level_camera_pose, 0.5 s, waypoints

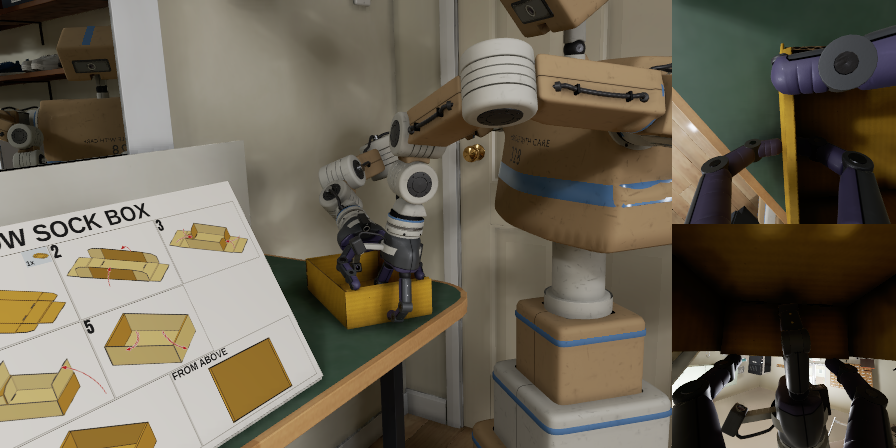R 67 303 966, 29 40 -87, 95 1 32, 97, tips 0 -58 146, 0 56 147. L 67 373 960, -19 98 3, -31 -8 95, 3, tips 0 11 130, 0 -8 130. Base. Camera 379, -1 21 98, 100 6 0
R517576492529540413595501532097t500500500i500500500 L517593490481598503469492595003t500500500i500500500 B500500500

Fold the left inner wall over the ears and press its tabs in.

R516580492529541414595500532102t500498499i500502499 L517594490481598503469492595001t500497499i500502499
